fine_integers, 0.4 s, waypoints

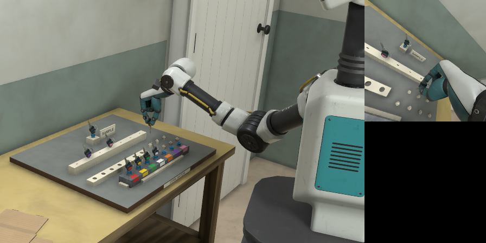R 578 -514 113, 0 -1 -100, 94 -34 0, 0, tips 15 34 124, 16 54 126, 7 44 64, -10 41 57, -21 41 52. Base. Camera 79 1024 773, 23 -90 -38, -96 -28 9
57770,-51431,11331,25681,17956,-60,0,1492,3434,12387,1620,5430,12579,665,4375,6429,-1015,4059,5713,-2139,4060,5196,0,0,0

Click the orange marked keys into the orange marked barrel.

52384,-43622,11331,26878,16386,-103,0,1618,4538,12055,1810,4308,12180,664,4477,6257,-996,4320,5548,-2097,4062,5175,-3,54,7
